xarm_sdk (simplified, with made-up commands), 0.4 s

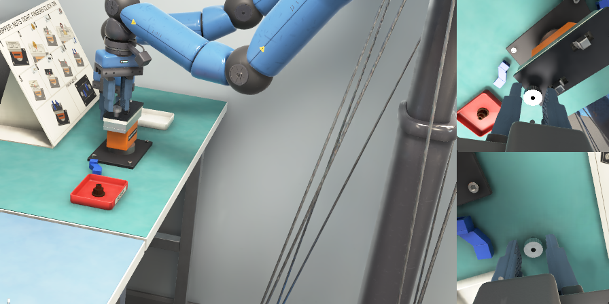R 635 -151 887, 0 0 -100, 99 -14 0, 32. L 560 54 1001, 0 0 -100, -75 -66 0, 27. Base. Camera 120 1462 1541, 11 -91 -39, -98 -17 12
right.set_servo_cartesian([635.3, -151.1, 887.3, 179.9, 0.2, 81.9])
right.set_gripper_position(285)
left.set_servo_cartesian([559.7, 54.4, 1000.7, -180.0, -0.2, -48.8])
left.set_gripper_position(247)
base.move(0.0, 0.0, 0.0)

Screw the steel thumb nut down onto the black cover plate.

right.set_servo_cartesian([635.4, -151.3, 887.3, 179.9, 0.2, 81.9])
left.set_servo_cartesian([559.5, 53.7, 1001.0, -179.9, -0.2, 6.0])
base.move(0.0, -0.1, 0.0)
